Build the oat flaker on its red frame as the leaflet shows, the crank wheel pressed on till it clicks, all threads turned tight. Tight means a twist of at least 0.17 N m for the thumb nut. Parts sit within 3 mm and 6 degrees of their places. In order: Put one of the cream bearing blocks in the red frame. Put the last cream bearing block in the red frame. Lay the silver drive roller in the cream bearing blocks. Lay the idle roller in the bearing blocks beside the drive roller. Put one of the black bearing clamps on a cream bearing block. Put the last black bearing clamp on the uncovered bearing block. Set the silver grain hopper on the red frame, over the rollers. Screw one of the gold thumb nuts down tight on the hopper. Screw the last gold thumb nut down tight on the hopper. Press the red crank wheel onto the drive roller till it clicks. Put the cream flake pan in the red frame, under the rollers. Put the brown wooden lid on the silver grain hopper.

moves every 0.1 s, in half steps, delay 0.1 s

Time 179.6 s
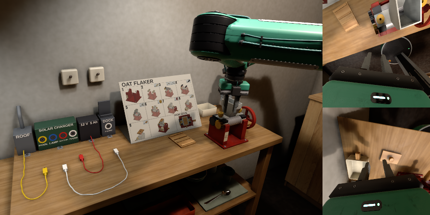C524 R596630572487599495564504423038e682534548 L571601459500600500600500497029e528517377

R467520544497530514500e464540483 L451498394
R486518520499514509500 L464508419
R494510506501506504500 L480516450
R501506502 L492516477
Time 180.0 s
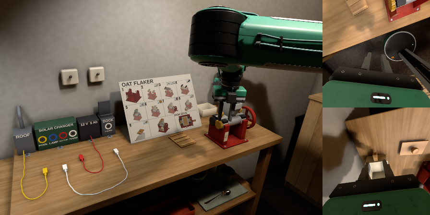C524 R590634580478597495547506412038e679539546 L562601441500600501600500497029e527516360

R503504501 L497510492
L499504498
L501500497
hold
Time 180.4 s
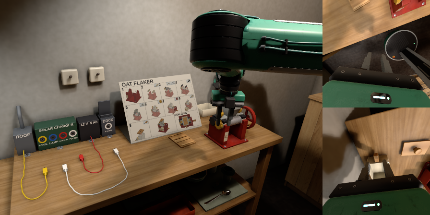C524 R590635581477597496546507412038e678540546 L561604438500600500600500497029e527518357

L501498497501500502500
hold
hold
hold
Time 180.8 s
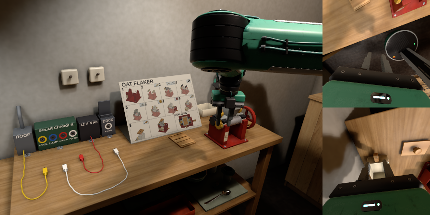C524 R590635581477597496546507412038e678540546 L561604438499600500600501497029e527518357

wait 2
R504498499 L504498501
hold
L502500499
hold
